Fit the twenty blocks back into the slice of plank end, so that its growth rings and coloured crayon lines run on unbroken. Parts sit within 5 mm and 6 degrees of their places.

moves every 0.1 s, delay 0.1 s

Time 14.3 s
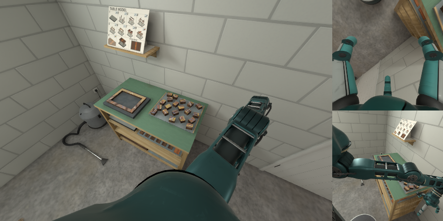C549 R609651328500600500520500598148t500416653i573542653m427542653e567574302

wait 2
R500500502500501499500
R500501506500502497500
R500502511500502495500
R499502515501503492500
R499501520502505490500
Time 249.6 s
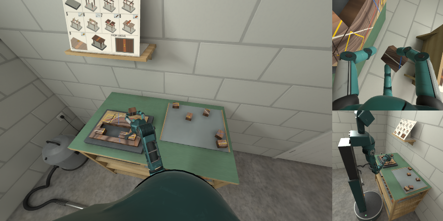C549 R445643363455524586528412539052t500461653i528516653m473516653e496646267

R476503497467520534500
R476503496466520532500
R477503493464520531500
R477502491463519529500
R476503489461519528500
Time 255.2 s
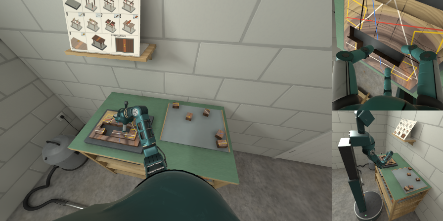C549 R440656361470595510587531461074t500454652i539522653m460523653e489635290

R559501531493516485500
R560500528493517486500
R561500526493518486500
R562500525493519487500
R563500523494519487500
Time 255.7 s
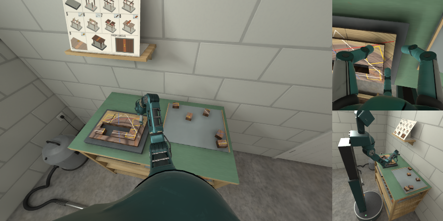C549 R472656375495600502574505433074t500454652i539522653m460523653e495627302

R564500521495519487500
R564499518497519487500
R564498517497519488500
R564497515498519488500
R565497514499518487500
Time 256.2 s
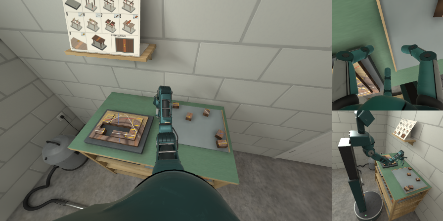C549 R505655384515599493547487413074t500454652i539522653m460523653e504619310

R565499512500517487500
R566499510500516487500
R566501506500515486500
R564503504500514486500
R556505502500511488500
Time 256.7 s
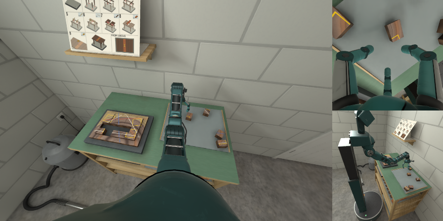C549 R539656387534593485517478404074t500454652i539522653m460523653e513613314

R546506500501508490500
R532510499501504492500
R520513499500502495500
R509513499
R503510500
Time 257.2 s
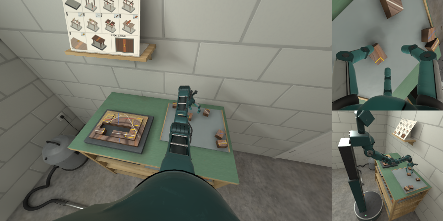C549 R552660387542589483509477403074t500454652i539522653m460523653e517611315

R500506500
hold
hold
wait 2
R500507500
R499514500500501499500
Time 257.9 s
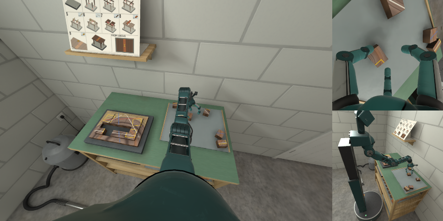C549 R552663387542589483510477403074t500454652i539522653m460523653e517611314

R499517500
R499514500501500500500
R500509500
R500505500
R500502500
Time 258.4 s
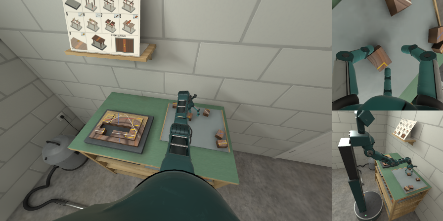C549 R552669387542589484509478403074t500454652i539522653m460523653e517612314

hold
hold
Rt500507500m506496500
hold
hold
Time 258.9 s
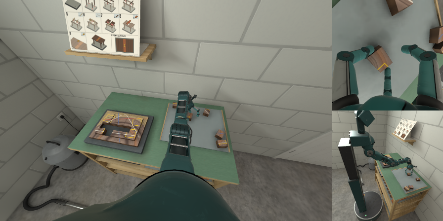C549 R552669387542589484509478403069t500459653i539522653m464521653e517612314

Rm503498500
Rt500503500m505497500
Rt500504500m507496499
Rt500506499m508495498
Rm509495498
Rt500507498m509495497
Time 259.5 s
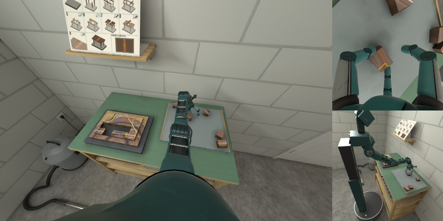C549 R552669387542589484509478403066t500460653i539522653m466520653e517612314

Rt500508497
hold
hold
R500492500
R500484500
R500476500
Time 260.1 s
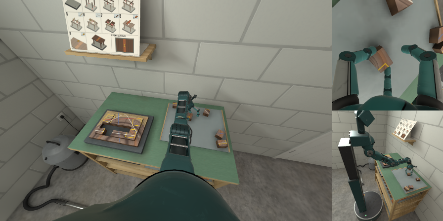C549 R552666387542589484509478403066t500461652i539522653m466520652e517612314

R497472500
R490472502499498500500
R481475503499495500500
R467476504498491500500
R454477503497487501500
